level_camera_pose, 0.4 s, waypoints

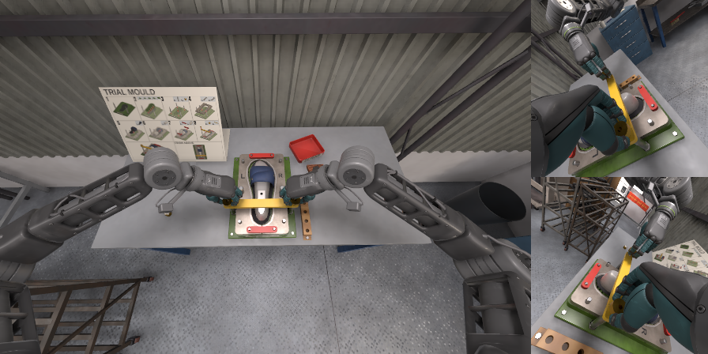R 95 534 186, 0 100 0, -100 0 4, 22, tips 15 27 124, 24 63 125, 6 65 125, -10 43 56. L -122 534 185, -1 100 0, -100 -1 -7, 22, tips 15 -28 124, 24 -64 125, 6 -65 125, -10 -43 55. Base. Head 0 63. Camera 673, 0 89 45, 100 0 0
R524633297500600500400500504022t500500500i500500500m500500500r500500500 L470634296499600500400499493022t500500500i500500500m500500500r500500500 B500500500 E500500

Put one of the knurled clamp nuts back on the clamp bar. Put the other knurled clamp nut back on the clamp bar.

R523635297500600500404500527007t502527491i498490497m499484493r500499501 L470635296499600500402499520008t503472490i498514495m499514494
